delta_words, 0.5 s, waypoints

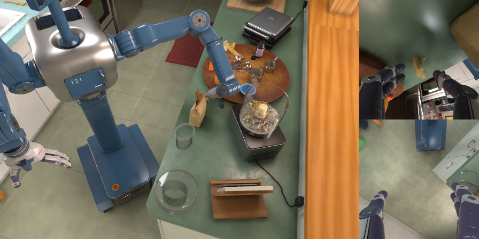R -407 720 320, 0 100 0, 88 0 47, 126, tips 0 -75 146, 12 74 147, -12 74 147. L 153 1062 913, -34 82 47, -91 -17 -37, 56, tips 0 37 145, 12 -36 147, -12 -36 147. Camera 1101, 0 81 58, 100 0 0

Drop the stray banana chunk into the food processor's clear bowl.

R right 0 tipaway 0 L left 1 down 10 near 4 tipnear 1 tipright 1 close 3t500497500i500503500m500503500
